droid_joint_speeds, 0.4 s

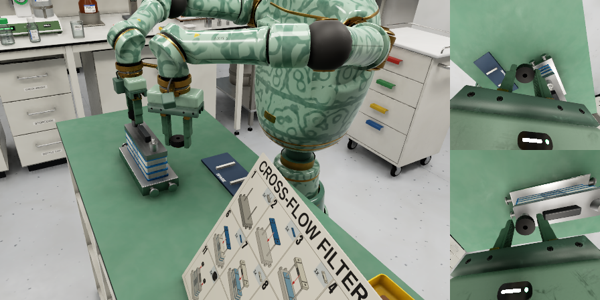R joints 105 9 -110 62 -101 94 -160, 569 -67 139, -1 1 -100, -1 100 1, 47. L joints 111 29 -108 79 136 -101 124, 547 183 181, -1 1 -100, 72 -69 -2, 34. Torso joints 372. Base. Camera 818 851 591, -44 -74 -52, -87 49 3

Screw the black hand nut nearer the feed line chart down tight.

[0.00, -0.01, 0.00, -0.01, 0.00, 0.01, -0.01, 0.78, 0.00, 0.00, 0.00, 0.00, 0.00, 0.00, 0.00, 0.78, 0.000, 0.000, 0.000, 0.000]
